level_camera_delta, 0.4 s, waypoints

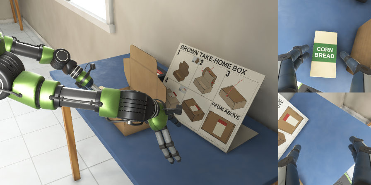R 108 578 732, 53 84 6, -18 18 -97, 126, tips 0 -73 145, 12 72 146, -12 72 146. L -208 673 1206, 35 85 40, 74 1 -67, 82, tips 0 50 145, 12 -49 146, -12 -49 147. Base. Camera 1528, -1 49 87, 100 1 0

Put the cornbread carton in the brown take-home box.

R500500500t500499500i500500500m500500500 L500501500500500500491t500495500i500505500m500504500 B500500500
